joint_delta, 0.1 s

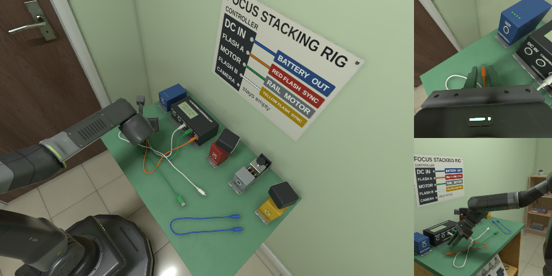R joints -13 12 88 37 50 -58, 535 162 56, 41 57 -71, 81 -59 0, 25. Torso joints 135. Base. Camera 303 -316 701, 46 33 -82, 70 -71 10

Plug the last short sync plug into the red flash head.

R494512514506474486500 B500500500
